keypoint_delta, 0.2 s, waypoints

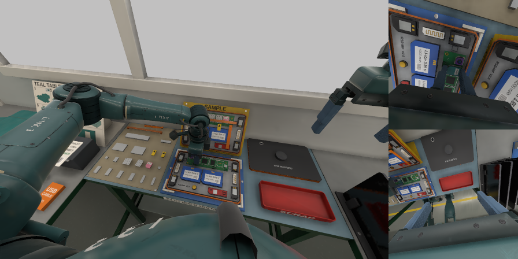R 324 207 214, 0 100 0, 98 0 -21, 110. L 13 482 344, 0 100 0, 21 0 98, 29. Base. Head 12 43. Camera 1265, 0 69 73, 100 0 0

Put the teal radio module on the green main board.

R500500500 L501501500499500510496500490 B499500500
